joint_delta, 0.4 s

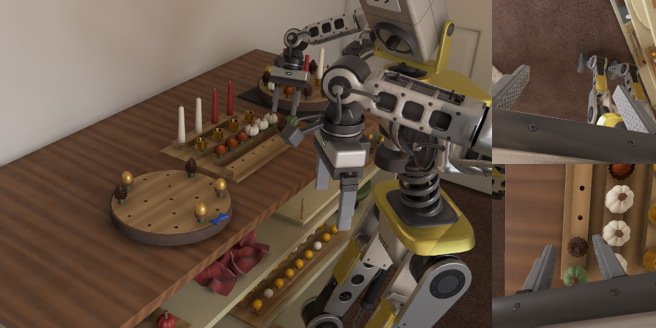R joints 73 127 -100 100 -56 67 -101, 154 -540 111, 21 37 -91, 87 -50 0, 48. L joints 7 115 19 119 125 -99 35, 296 341 356, 0 0 -100, 0 -100 0, 110. Torso joints 422. Base. Camera 608 1184 914, -17 -86 -49, -98 18 3

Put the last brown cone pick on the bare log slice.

R517465420474503438472500 L500499500500500500500500 B500500500
